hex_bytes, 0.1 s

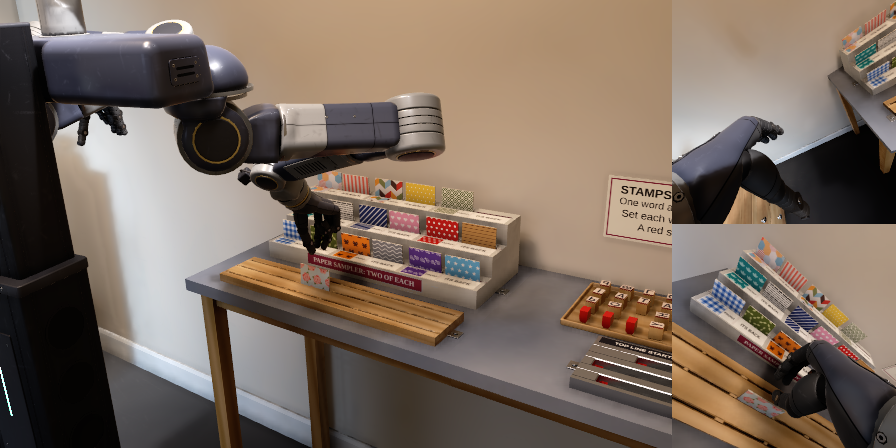R -65 485 1246, 5 100 6, 60 -7 80, 13, tips 15 33 124, 24 61 126, 7 61 125, -10 40 66, -22 39 60. L -537 269 1431, 0 100 0, -48 0 -88, 96, tips 15 12 123, 21 -106 124, 4 -106 125, -13 -107 122, -28 -104 102. Base. Camera 589, -2 33 94, 100 5 0

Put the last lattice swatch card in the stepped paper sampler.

7F07C985780B8037FCDD1800800800800800800800800800800800800800800800800800800800800800000800800800800800800800800800800800800800800800800800800
